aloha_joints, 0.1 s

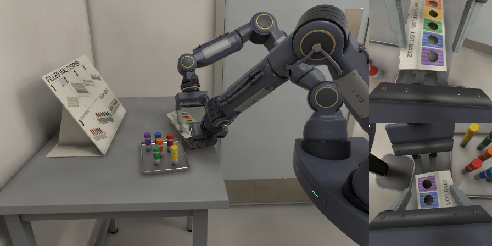R joints 21 38 26 81 -6 70 79, 511 -174 59, -12 49 -86, 97 25 1, 91. L joints -26 49 0 95 44 22 89, 495 -137 18, 18 -66 -73, -97 -25 -1, 20. Torso joints 473. Base. Camera 562 744 448, -1 -93 -38, -100 2 -2
[-0.454, 0.853, -0.004, 1.663, 0.769, 0.384, 1.556, 0.18, 0.366, 0.672, 0.445, 1.414, -0.111, 1.225, 1.386, 0.82, 0.473, 0.000, 0.000, 0.000]

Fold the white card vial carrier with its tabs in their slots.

[-0.481, 0.861, -0.037, 1.656, 0.755, 0.400, 1.589, 0.18, 0.371, 0.678, 0.437, 1.436, -0.119, 1.207, 1.380, 0.77, 0.473, 0.000, 0.000, 0.000]
